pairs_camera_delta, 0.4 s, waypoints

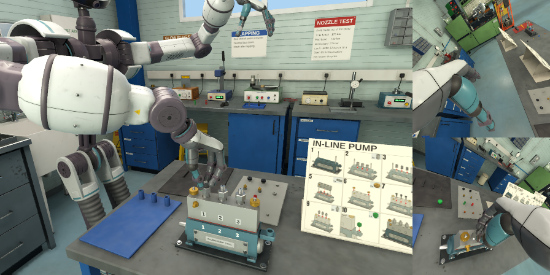R -1 121 686, 3 95 30, 81 -20 55, 7, tips 21 43 153, 34 72 155, 9 70 153. L 215 -469 1100, 2 95 32, -99 -1 10, 119, tips 21 14 152, 30 -130 154, 6 -130 154. Base. Camera 540, -3 -95 -32

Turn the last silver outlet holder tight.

R: position x=-1 y=+7 z=+2 rotation rx=+1.1 ry=+24.6 rz=+8.0 grip=+3 thumb thumb_x=+0 thumb_y=+2 thumb_z=-1 index index_x=+0 index_y=+0 index_z=+0 middle middle_x=+1 middle_y=+11 middle_z=+6 | L: position x=+1 y=+1 z=-1 rotation rx=+0.1 ry=+0.0 rz=+0.1 | base forward=+0 left=+0 turn_left=+0.0
